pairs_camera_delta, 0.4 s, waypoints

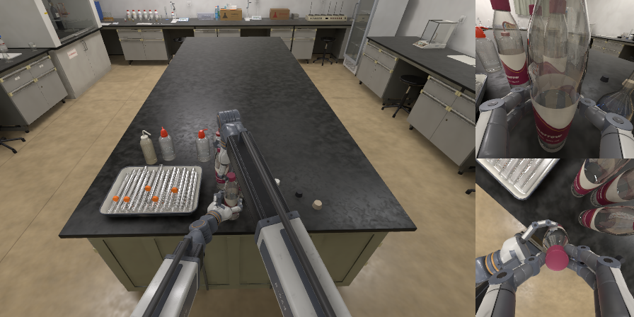R -28 68 879, 0 77 64, 66 -48 57, 24, tips 0 -19 144, 12 21 145, -12 22 145. L -25 165 962, 39 -31 87, 91 26 -32, 53, tips 0 35 145, 12 -34 146, -12 -35 146. Camera 862, 0 -77 -64

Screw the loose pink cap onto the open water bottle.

R: position x=-2 y=+0 z=+3 rotation rx=+0.0 ry=+34.4 rz=+29.1 grip=-15 thumb thumb_x=+0 thumb_y=+19 thumb_z=-8 index index_x=+0 index_y=-16 index_z=-5 middle middle_x=+0 middle_y=-16 middle_z=-5 | L: position x=+0 y=+0 z=+0 grip=-15 thumb thumb_x=+0 thumb_y=-23 thumb_z=-6 index index_x=+0 index_y=+18 index_z=-4 middle middle_x=+0 middle_y=+18 middle_z=-4
